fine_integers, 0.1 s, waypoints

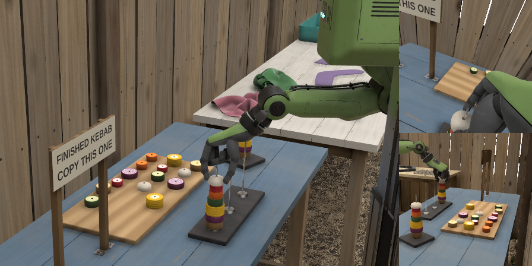R 312 -164 153, 15 31 -94, 90 -44 0, 20, tips 15 22 124, 15 71 126, 6 45 63, -10 43 56. Base. Camera 485 1280 802, -8 -93 -35, -100 8 3
31173,-16355,15319,-24868,-15418,-4362,2043,1513,2244,12431,1501,7089,12556,631,4486,6253,-987,4270,5561,0,0,0

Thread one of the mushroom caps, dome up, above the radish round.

31176,-16348,15174,-25007,-15299,-4359,2665,1504,1766,12427,1527,7568,12548,633,4490,6248,-984,4227,5591,-11,0,5
